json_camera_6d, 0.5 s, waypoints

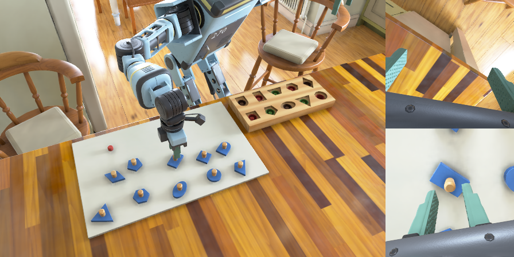R -59 71 991, 0 67 75, 38 69 -62, 33. L 630 -513 1280, 0 67 74, 73 -51 46, 110. Base. Camera 853, 0 -67 -74
{"right": {"position": [-0.059, 0.071, 0.991], "rotation": [0.924, -0.285, 0.253, 0.382, 0.688, -0.617], "gripper": 0.033}, "left": {"position": [0.630, -0.513, 1.280], "rotation": [-0.688, -0.536, 0.489, 0.726, -0.512, 0.459], "gripper": 0.110}, "base": [0.000, 0.000, 0.000]}

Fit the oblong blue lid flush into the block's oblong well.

{"right": {"position": [-0.058, 0.093, 1.016], "rotation": [0.928, -0.281, 0.246, 0.373, 0.691, -0.619], "gripper": 0.033}, "left": {"position": [0.630, -0.513, 1.280], "rotation": [-0.688, -0.539, 0.485, 0.725, -0.511, 0.461], "gripper": 0.110}, "base": [0.000, 0.000, 0.000]}
